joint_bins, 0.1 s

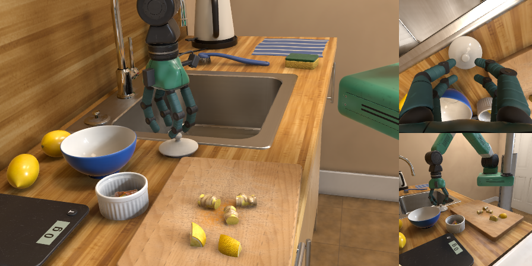R joints -54 47 93 0 40 -144, 372 431 65, 1 0 -100, -95 -32 0, 34, tips 18 -25 147, 18 25 146, -18 25 146, -18 -25 147. Torso joints 907. Camera -474 777 459, 82 -40 -41, -46 -88 -6

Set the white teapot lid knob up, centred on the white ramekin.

128 131 127 128 126 128 70 128 128 128 128 128 128 128 128 128 128 128 128 128
